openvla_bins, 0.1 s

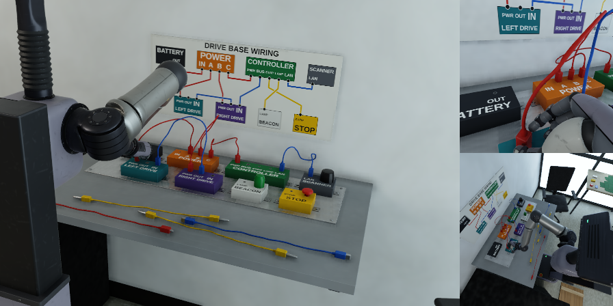R -316 5 1691, -35 38 86, 90 -13 42, 11, tips 13 22 104, 13 57 105, 5 35 61, -8 34 55. Base. Camera 735, 5 -92 -38

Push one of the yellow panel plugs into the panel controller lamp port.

130 128 122 128 130 127 36 128 128 128 128 128 128 128 128 128 128 128 128 128 128 128
